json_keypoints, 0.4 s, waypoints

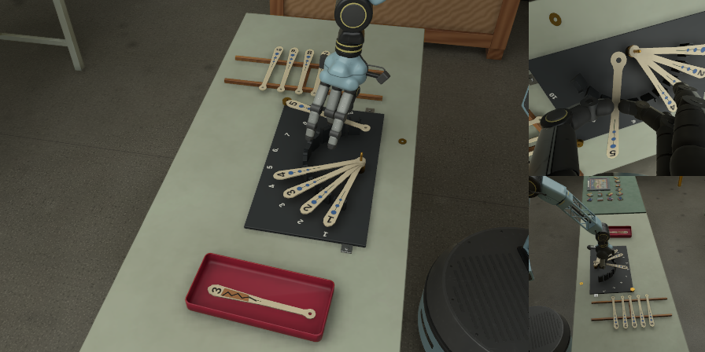R 616 -132 99, 8 13 -99, 57 80 16, 5, tips 0 -17 158, 30 101 174, 0 12 161, -30 94 176. Camera 855 937 1008, -3 -70 -71, -100 8 -4
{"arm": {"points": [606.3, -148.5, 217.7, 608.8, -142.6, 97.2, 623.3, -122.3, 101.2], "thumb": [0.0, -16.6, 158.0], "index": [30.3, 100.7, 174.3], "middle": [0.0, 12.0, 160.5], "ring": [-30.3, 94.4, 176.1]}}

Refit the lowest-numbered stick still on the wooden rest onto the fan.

{"arm": {"points": [629.5, -98.3, 207.7, 631.8, -87.7, 87.7, 638.0, -69.0, 91.2], "thumb": [0.0, -13.4, 156.3], "index": [30.3, 101.0, 174.1], "middle": [0.0, 4.1, 156.2], "ring": [-30.3, 94.3, 176.2]}}
